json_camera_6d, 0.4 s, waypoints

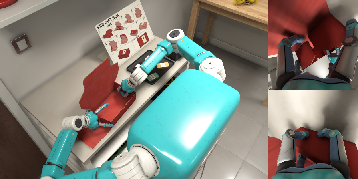R -70 14 1290, -44 39 81, 14 92 -37, 19, tips 0 -24 120, 24 0 119, 0 9 117, -7 0 119. L -174 152 1157, 46 0 89, -78 -47 41, 126, tips 0 92 111, 41 0 122, 0 -74 124, -84 0 117. Base. Camera 1901, -2 -64 -76
{"right": {"position": [-0.070, 0.014, 1.290], "rotation": [0.887, 0.049, 0.460, 0.142, 0.918, -0.371], "gripper": 0.019, "thumb": [0.000, -0.024, 0.120], "index": [0.024, 0.000, 0.119], "middle": [0.000, 0.009, 0.117], "ring": [-0.007, 0.000, 0.119]}, "left": {"position": [-0.174, 0.152, 1.157], "rotation": [-0.415, 0.883, 0.216, -0.782, -0.468, 0.411], "gripper": 0.126, "thumb": [0.000, 0.092, 0.111], "index": [0.041, 0.000, 0.122], "middle": [0.000, -0.074, 0.124], "ring": [-0.084, 0.000, 0.117]}, "base": [0.000, 0.000, 0.000]}

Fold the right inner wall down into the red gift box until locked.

{"right": {"position": [-0.072, 0.024, 1.296], "rotation": [0.884, 0.054, 0.464, 0.144, 0.913, -0.381], "gripper": 0.017, "thumb": [0.000, -0.023, 0.120], "index": [0.018, -0.003, 0.118], "middle": [0.000, 0.007, 0.115], "ring": [0.000, -0.003, 0.115]}, "left": {"position": [-0.174, 0.156, 1.160], "rotation": [-0.411, 0.886, 0.216, -0.783, -0.464, 0.415], "gripper": 0.126, "thumb": [0.000, 0.091, 0.111], "index": [0.059, 0.000, 0.121], "middle": [-0.001, -0.071, 0.126], "ring": [-0.084, 0.000, 0.117]}, "base": [0.000, 0.000, 0.000]}
